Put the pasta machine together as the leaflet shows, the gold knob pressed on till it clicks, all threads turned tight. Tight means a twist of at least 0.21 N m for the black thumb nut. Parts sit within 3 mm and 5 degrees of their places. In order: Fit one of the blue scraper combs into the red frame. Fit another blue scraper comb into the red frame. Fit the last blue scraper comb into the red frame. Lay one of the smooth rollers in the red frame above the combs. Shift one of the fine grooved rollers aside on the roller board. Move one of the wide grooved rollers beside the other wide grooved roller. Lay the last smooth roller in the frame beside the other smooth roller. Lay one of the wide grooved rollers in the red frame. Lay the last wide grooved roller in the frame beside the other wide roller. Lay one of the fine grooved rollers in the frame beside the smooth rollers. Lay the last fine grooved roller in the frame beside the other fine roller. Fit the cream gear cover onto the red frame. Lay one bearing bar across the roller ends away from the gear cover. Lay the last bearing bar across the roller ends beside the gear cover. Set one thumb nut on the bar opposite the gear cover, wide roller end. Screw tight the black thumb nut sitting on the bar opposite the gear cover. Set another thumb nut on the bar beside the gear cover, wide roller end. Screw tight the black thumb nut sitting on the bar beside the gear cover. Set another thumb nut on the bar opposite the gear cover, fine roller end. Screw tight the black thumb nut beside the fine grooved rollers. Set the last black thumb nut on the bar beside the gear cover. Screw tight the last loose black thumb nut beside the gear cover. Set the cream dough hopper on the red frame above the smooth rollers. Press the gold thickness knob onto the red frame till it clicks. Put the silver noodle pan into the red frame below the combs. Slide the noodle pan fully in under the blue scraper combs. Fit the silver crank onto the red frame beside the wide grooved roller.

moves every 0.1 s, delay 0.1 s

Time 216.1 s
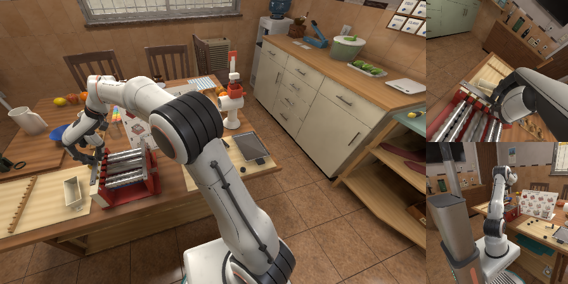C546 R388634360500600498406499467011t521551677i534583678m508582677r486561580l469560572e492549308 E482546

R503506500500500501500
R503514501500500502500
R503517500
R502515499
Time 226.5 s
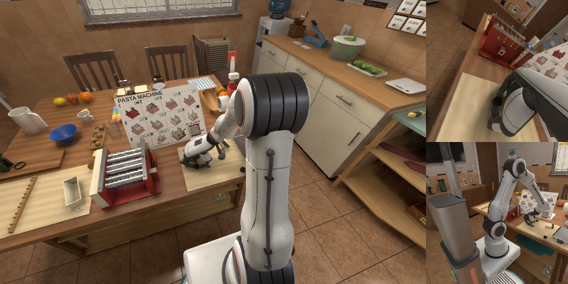C546 R483680381500600500400500506015t524540655i525592656m509562605r486557594l470556585e526541313 E482546

Rt500503499i500497500
Rt500505499i500495500
R501500499
Rt500503500i500496500
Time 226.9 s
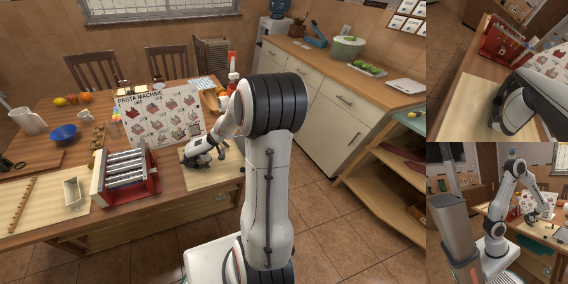C546 R483680381500600500400500506011t524544654i525589656m509562605r486557594l470556585e526541313 E482546

Rt500500499i500498499r500500499l501500499
Rt501504498i501495498m500500496r500500496l501500496
Rt501507497i502492497
Ri501493497m500500495r500500496l501501496
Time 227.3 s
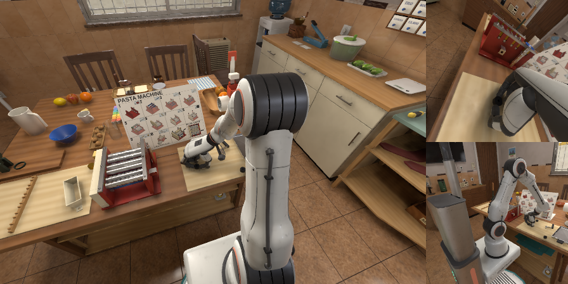C546 R483680381500600500400500507009t525544654i526587656m509562601r486557590l470556581e526541313 E482546

Rt500508497i501492497m500500495r500500496l501501496
Rr500500496
Rm500500496r500501496l500501497
R500498500m500500496r500501496l500501497
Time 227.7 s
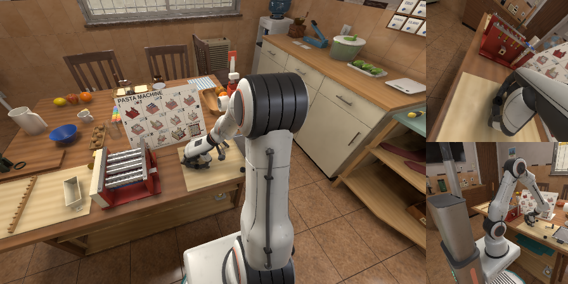C546 R483680381500600500400500506008t525545654i525587656m509562597r486557586l470557578e526541313 E482546

R500489500
R499479499m500500496r499501496l500501497
R494472494500502500500
R487469489500503500500m500501497r499501497l500501497
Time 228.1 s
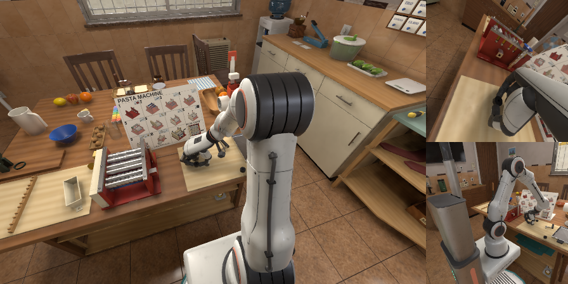C546 R481671379500600500400500509008t525545654i525587656m509562591r486558581l469559574e526538307 E482546

R479466485500504500500m500502498r500502498l500501498
R473462481499506500500
R471461479499507500500
R470463478500507501500m500500499r499502499
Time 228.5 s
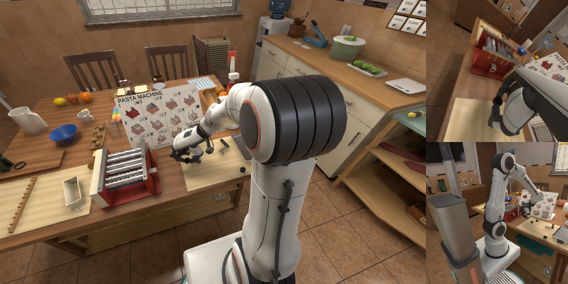C546 R471657373500600500401500516009t525545654i525587656m509564590r486560580l469559572e526533290 E482546

R466471477500507501500
R463480474500508501500
R460487472500509501500
R459490470500509501500
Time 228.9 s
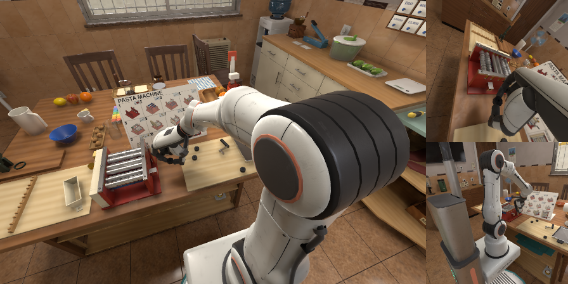C546 R452647360501600500405501531009t525545654i525587656m509564589r485561579l469560572e529531277 E482546

R459491471500509501500
R460490472500509502500
R469491478500507502500
R480493485500504502500
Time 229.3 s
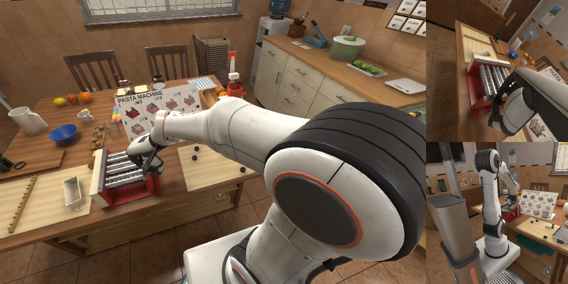C546 R438643350501600500409500541009t525545654i525587656m509564589r485561579l469560572e531531273 E482546

R489495492
hold
hold
hold
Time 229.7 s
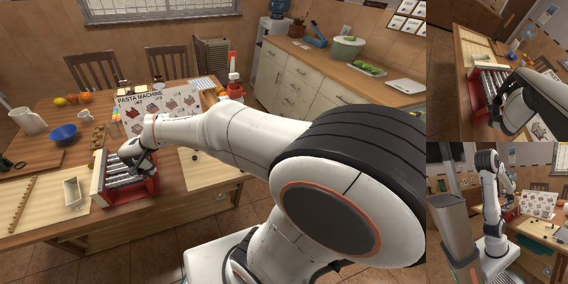C546 R435642348499600500409499542009t525545654i525587656m509564589r485561579l469560572e531531272 E482546

hold
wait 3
R501500500
R502500501
hold
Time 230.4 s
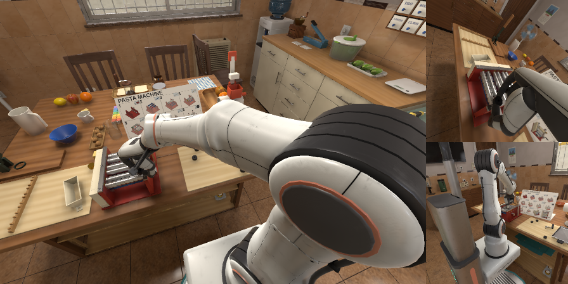C546 R435643349499600500409499542009t525545654i525587656m509564589r485561579l469560572e531531272 E482546

hold
hold
R503505499500500499500
R504510499501500499500
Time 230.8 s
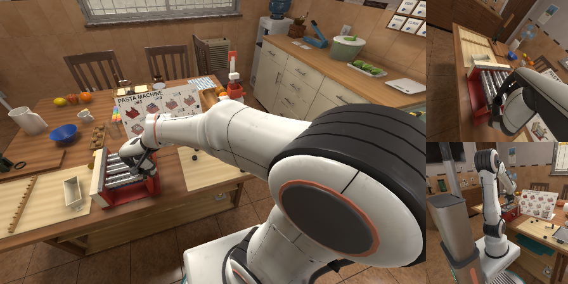C546 R436644348500600500409500542009t525545654i525587656m509564589r485561579l469560572e531531272 E482546

R503510500
R502507500
R502507500
R501506499500501500500
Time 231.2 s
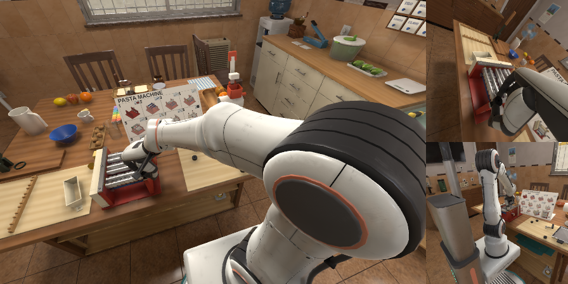C546 R436648349500600501409500542009t525545654i525588656m509564589r485561579l469560572e530531274 E482546

R501503499500506500500
R502501499500512500500
R502501499500514500500
R501501499500513500500
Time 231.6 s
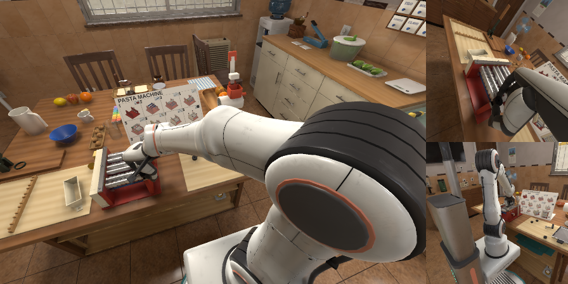C546 R436648349500600500418500557009t524545653i525587655m509564589r485561579l469560572e531531272 E482546

R501501499500513500500
R501501499501513500500
R501501499501513499500
R501501499500512499500
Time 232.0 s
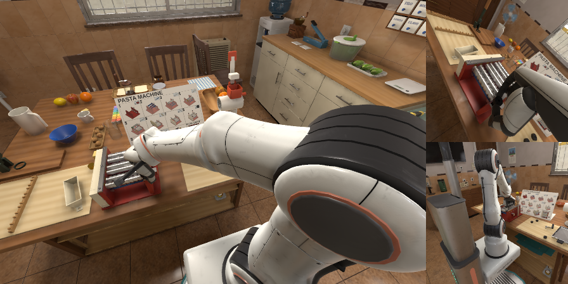C546 R436648349500600501429500571009t524545653i525587655m509564589r485561579l469560572e532531271 E482546

R501501499500514500500
R501501499500516500500t502507499i501492497
R501501499500518499500
R501501499500518499500
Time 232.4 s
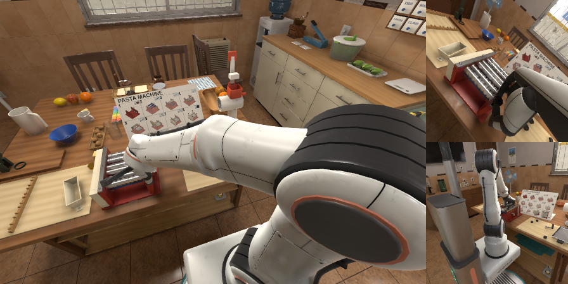C546 R437648348501600500448500585009t524545654i525587655m509564589r485561579l469560572e531531272 E482546

R501499499501515499500
R500497500501508499500
R500496500
hold
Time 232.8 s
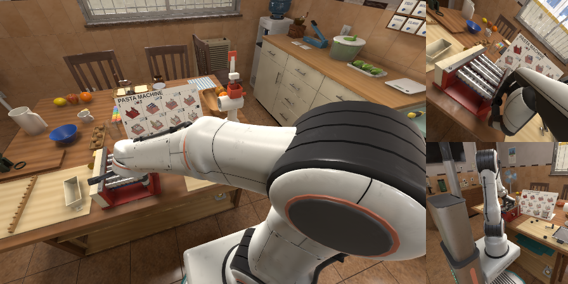C546 R437648348502600500460500592009t524545655i525587656m509564589r485561579l469560572e530531273 E482546

hold
Rt502509497i502490496
hold
hold
R501499500
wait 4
R501499500
hold
hold
Rt501507497i501493497
Rt500502499i500498499
Rt500499500i500501500r501500500l499500500
Rt500499500i500501500
Rt500498500i500502500
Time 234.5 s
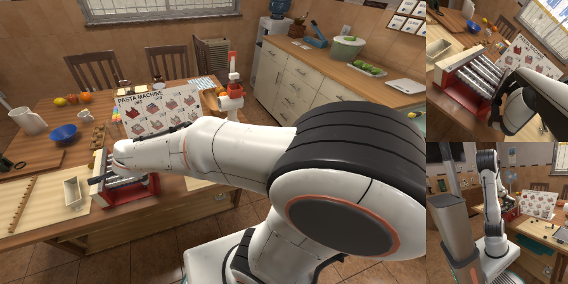C546 R437648348502600501460500592012t525543655i525589657m509564589r486561579l467559572e530531273 E482546

Rt500498500i500502500
Rt500496500i500505499m500499503r499499502l501500502
Rm500499508r500496505l501499503
Rt500498500i499502500m500497510r500497509l502497508
Rm500499510r500499505l501498504
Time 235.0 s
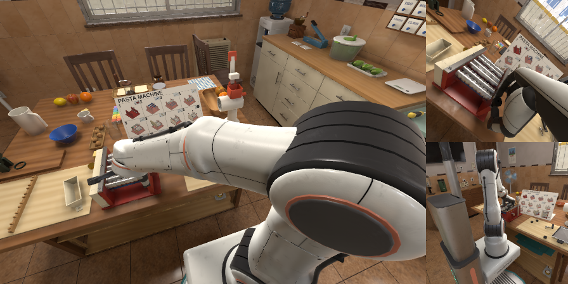C546 R437648348502600501460500592017t524539655i525594656m509562596r486557584l469558576e530531273 E482546

R500500499m500500508r500500503l501498507
R494499496499500501500t500501500r500500503l501499506
R489499493498500502500m500501503l501498504
R492499489498501501500r500500503l501500502
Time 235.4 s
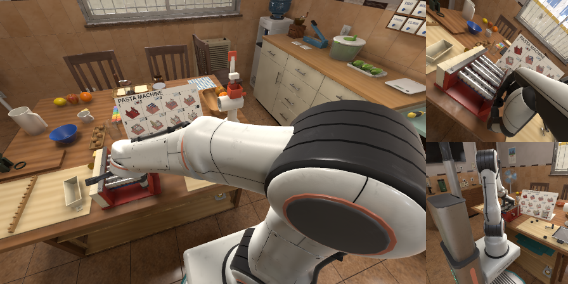C546 R433648346500600499460501592017t525540655i524593657m509562604r486557590l470555584e529531273 E482546

R502500488499502500500r500500503
R520499498500503500500
R532499512r499500503l500500501
R523501521499503500500m500500501
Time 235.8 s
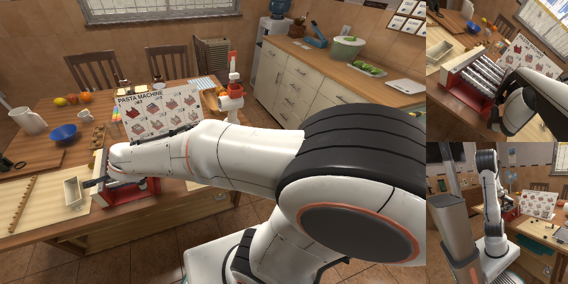C546 R440647346501600499463501593019t525540655i524598658m509562605r486557593l470556584e534531271 E482546

R501500523500503500500i501494498r500500501
R477500510500503500500i500499499
R468500493500503500500
R479498479501503500500t503503499
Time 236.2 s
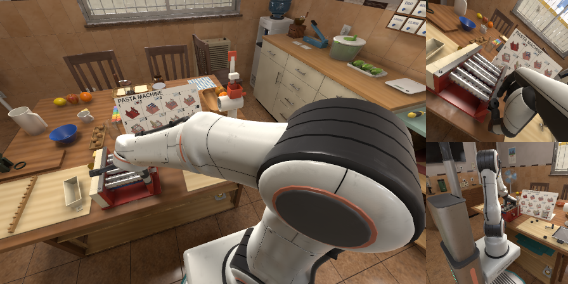C546 R434648350500600498467502594022t521535656i524593656m509562606r486557594l470556585e526531275 E482546

R500499477501503500500t504506498
R524500489t501502499
R535500506500502500500
R525501520499504499500t499500500i500496499
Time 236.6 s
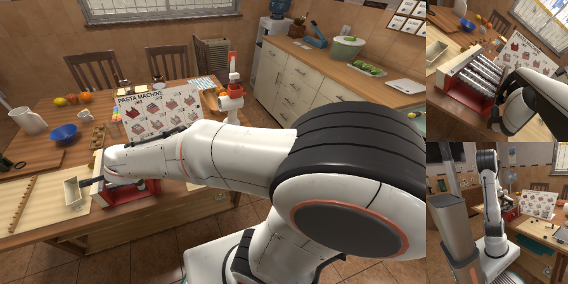C546 R441648347501600499471501596017t525541654i524595657m509562606r486557594l470556585e532531271 E482546

R502500523499503500500i501494499
R478499513500503500500i500499500
R467500495
R478499481501502500500t504503500
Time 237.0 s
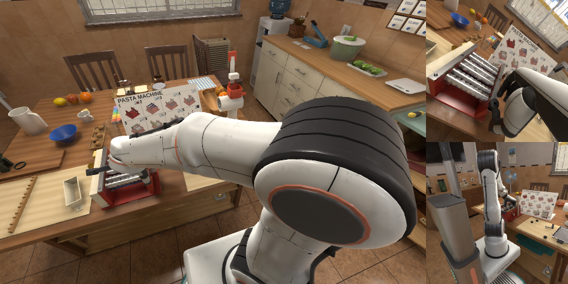C546 R434648350500600498474502597022t520535656i524593656m509562606r486557594l470556585e525531275 E482546

R498499477501503500500t505506499
R523499487500503500500
R535499504500503500500t501500500
R527502518499503500500t499499500
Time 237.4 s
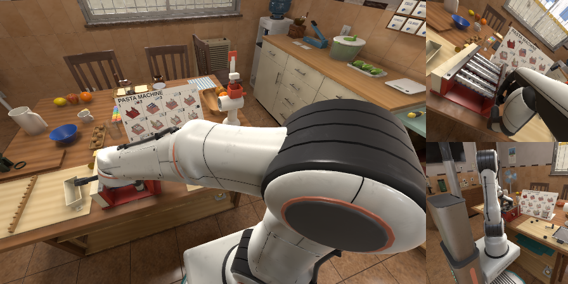C546 R441648347500600499479501598017t525540655i524595657m509562606r486557594l470556585e531531272 E482546

R504500523499503501500i500494498
R479500514500503499500i500499500
R466500498500503499500
R475499483501502500500t503503500
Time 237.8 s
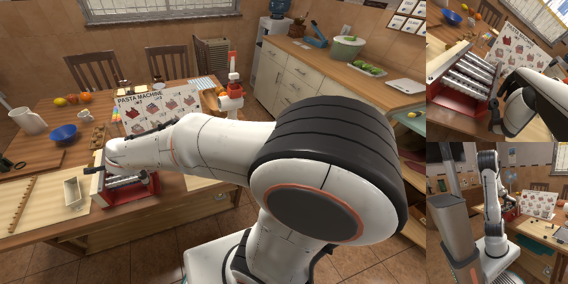C546 R433648349500600498483502598020t522536655i524594657m509562606r486557594l470556585e524531276 E482546

R496499477501502500500t505507499
R522499485500502501500t501502500
R535499501499503501500
R528501516
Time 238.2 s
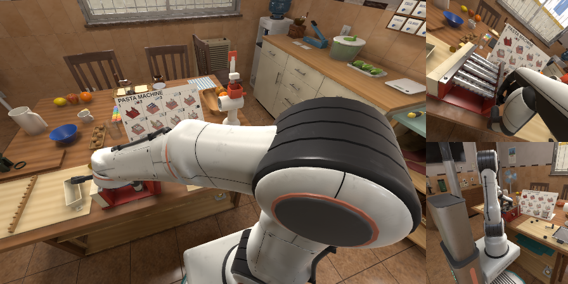C546 R441648346500600499487501599017t524540655i524595657m509562606r486557594l470556585e529531273 E482546

R506500522500503500500i501494498
R480500515500503499500i500499499
R467500501500503499500
R475499485501502500500
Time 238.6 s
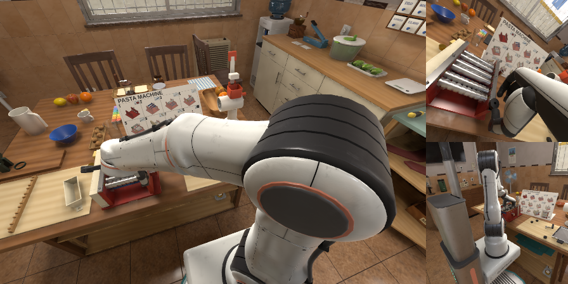C546 R434648350500600498490502599022t521535656i524593656m509562606r486557594l470556585e522532277 E482546

R495499477501502500500t504506498
R521499484500503501500t501502499
R535499499500503501500
R529502514499503500500t499500500i500495499
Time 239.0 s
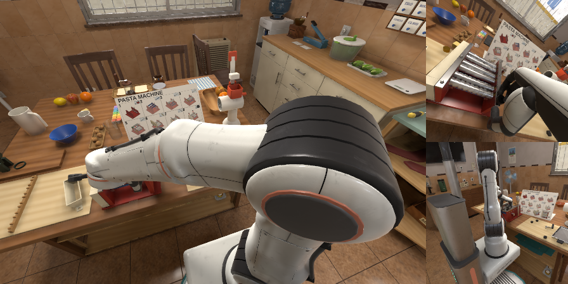C546 R441648346500600499494501600017t525541654i524595656m509562606r486557594l470556585e527531274 E482546

R507500522499503500500i501494499
R481500516500503499500t500499500i500499500
R467500503501503499500
R474499487501502500500
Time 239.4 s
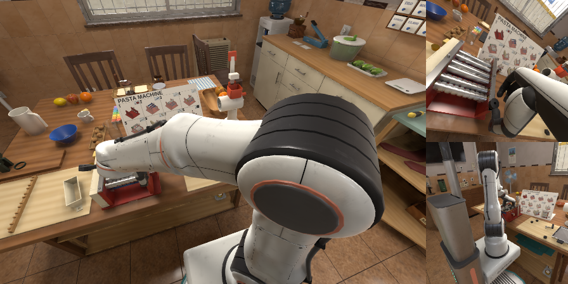C546 R433648350500600499498501600020t523537655i524593656m509562606r486557594l470556585e521532278 E482546

R493499478500502500500t504506499
R519499482500503501500t501502500
R535499496500503501500
R531501512499503500500
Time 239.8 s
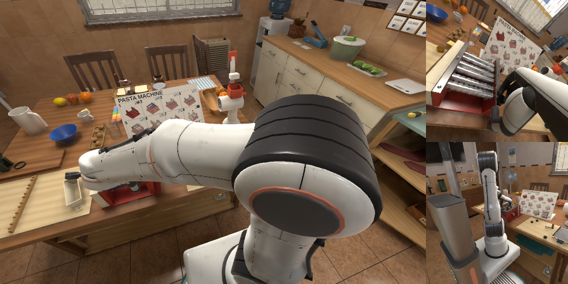C546 R441648345500600499502501600017t525540655i524595657m509562606r486557594l470556585e525531275 E482546

R510500521499502500500i500494498
R483500518500503499500i500499500
R467500506500503499500
R473499489501502500500
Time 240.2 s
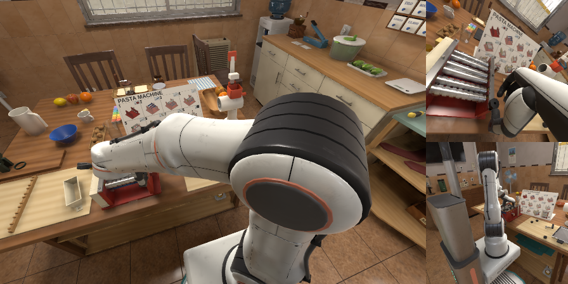C546 R433648350500600498506502600020t523537655i524593657m509562606r486557594l470556585e519532278 E482546

R491499479501503500500
R518499480500503500500
R534499493500502501500
R531501509499503500500
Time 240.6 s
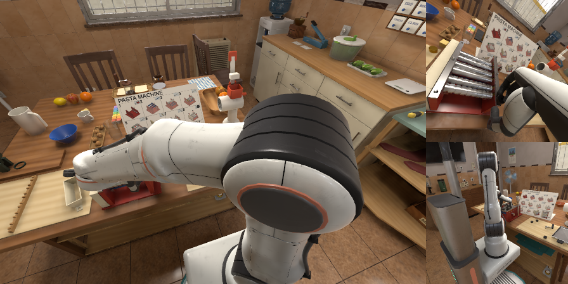C546 R441648345500600499510501600018t525540655i524596657m509562606r486557594l470556585e523531276 E482546

R512500521499503500500i501494498
R484500520500503500500i500498499
R468500508500503500500i500499500
R472498491501503500500
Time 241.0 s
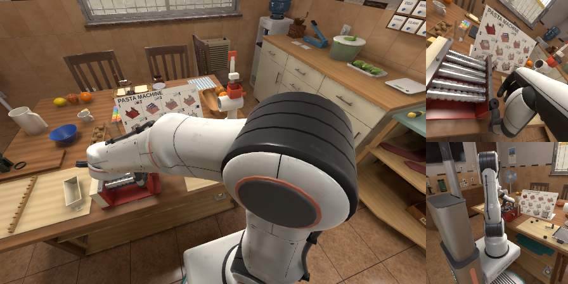C546 R435648351500600498513502599021t521535656i524593656m509562606r486557594l470556585e517532279 E482546

R490499479t504506498i500501500
R516500480500502500500t500501500
R534499491500503500500
R532501507499504500500i500496499
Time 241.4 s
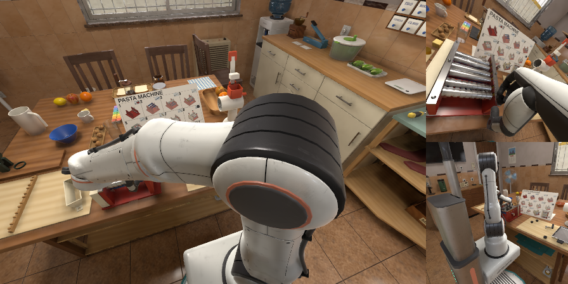C546 R439648345501600499517501599019t524540655i524598657m509562606r486557594l470556585e521532276 E482546

R513500519499503501500i500494499
R486500520499502500500i500498500
R468499512500503499500
R471499494501503499500
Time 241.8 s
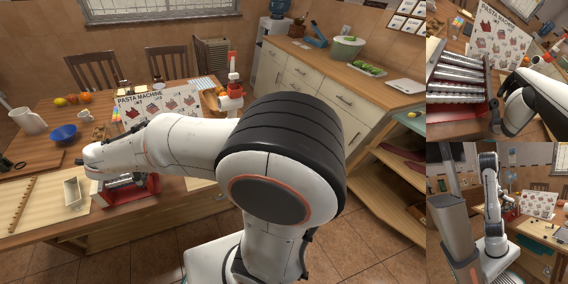C546 R435648351500600498521502598022t521535656i524593657m509562606r486557594l470556585e515533280 E482546

R489500480501503500500t504506498
R515499478t501502499
R533499486500502501500
R529501491i500496498
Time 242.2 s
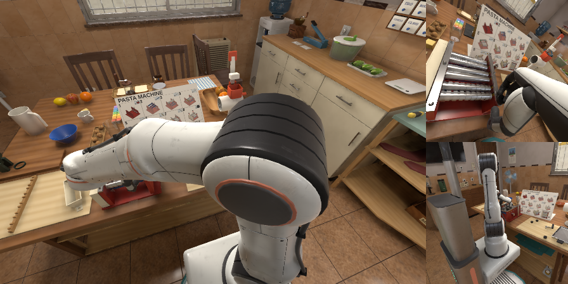C546 R440649343500600499525501597017t524540654i524595657m509562606r486557594l470556585e519532277 E482546

R511500495t500499500i501494498
Ri500499499
hold
R502499502
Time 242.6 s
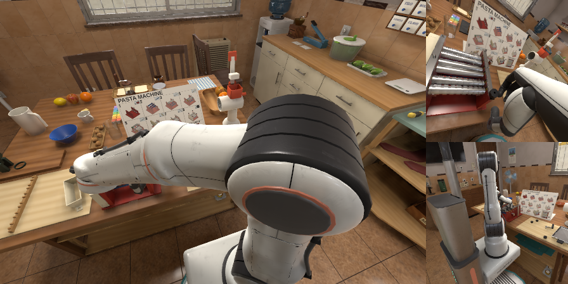C546 R441648343500600499525501597017t524540654i524593656m509562606r486557594l470556585e521532276 E482546

R505499513500501499500
R504499524500502500500
R487500522500503500500
R470499512500503500500
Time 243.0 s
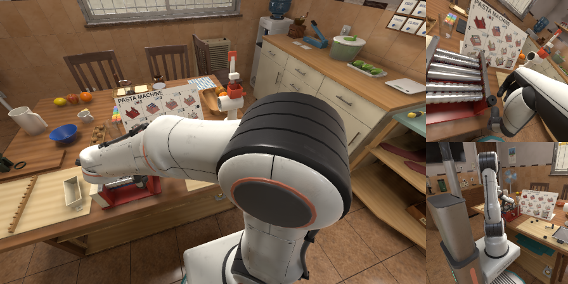C546 R438649350500600498528502596022t520535655i524593656m509562606r486557594l470556585e516533279 E482546

R470499496501502500500t503503500i500500501
R487499481501503500500t504506499
R513499477500503501500t501502500
R532499485500502501500
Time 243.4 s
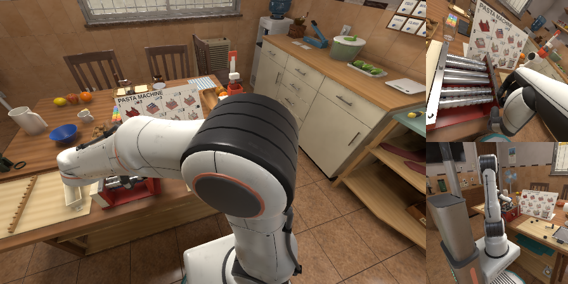C546 R434648345500600500531500595018t525540655i524597658m509562606r486557594l470556585e513533279 E482546

R533501502499503500500t499500500i500496498
R516500517500503500500i500494498
R489500522500503500500i500499499
R470500516
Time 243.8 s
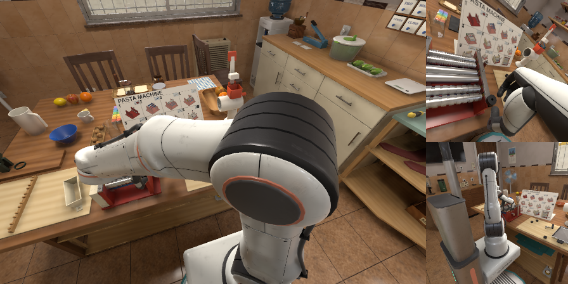C546 R440649350500600499535501593019t521538655i524593656m509562606r486557594l470556585e515533280 E482546

R471499499500501499500
R486499482t504506499
R511499476t501502500
R531499484t501500500
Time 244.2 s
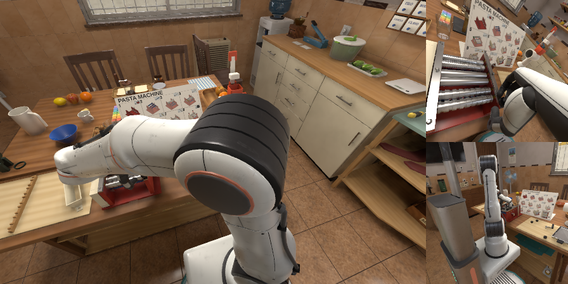C546 R434648345501600499536500593018t524540655i524597657m509562606r486557594l470556585e511534280 E482546

R533501500t500499500i500496499
R516500517i500495499
R490500523i500499500
R471499516
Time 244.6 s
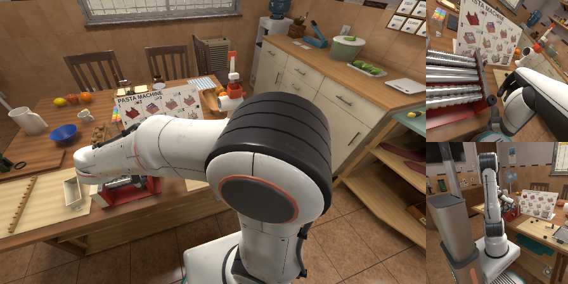C546 R438649350500600498536502593022t521535655i524593656m509562606r486557594l470556585e514533280 E482546

R471499499
R486500482t503506499
R512499476t501502499
R531499483
